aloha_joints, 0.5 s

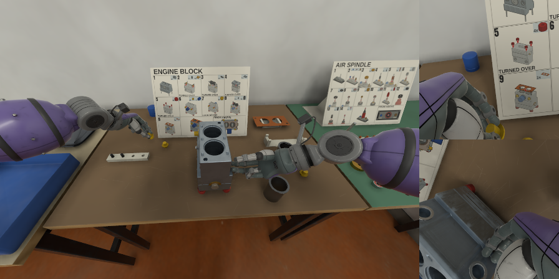R joints 116 71 -107 124 124 -32 101, 412 -77 941, -6 100 0, 26 1 -97, 38, tips 15 20 124, 24 73 125, 6 73 126, -10 40 66. L joints 111 62 -94 96 66 -42 69, 604 254 874, 5 -42 -91, -96 -27 8, 7, tips 15 -35 124, 24 -57 125, 6 -57 124, -10 -43 56. Torso joints 382. Base. Head 0 45. Camera 182 0 1264, 71 0 -71, 0 -100 0
[1.930, 1.089, -1.643, 1.676, 1.156, -0.725, 1.207, 0.07, 0.015, -0.035, 0.124, 0.024, -0.057, 0.125, 0.006, -0.057, 0.124, -0.010, -0.043, 0.056, 2.016, 1.247, -1.863, 2.157, 2.166, -0.552, 1.771, 0.39, 0.015, 0.020, 0.124, 0.024, 0.073, 0.125, 0.006, 0.073, 0.126, -0.010, 0.040, 0.066, 0.382, 0.000, 0.000, 0.000, 0.000, 0.785]

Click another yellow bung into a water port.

[1.789, 1.258, -1.578, 1.942, 1.213, -0.449, 1.375, 0.00, 0.017, -0.056, 0.116, 0.021, -0.046, 0.120, 0.006, -0.048, 0.119, -0.010, -0.043, 0.056, 2.016, 1.245, -1.863, 2.156, 2.163, -0.550, 1.774, 0.39, 0.015, 0.020, 0.124, 0.024, 0.072, 0.125, 0.006, 0.073, 0.126, -0.010, 0.040, 0.066, 0.383, 0.000, 0.000, 0.000, 0.000, 0.783]
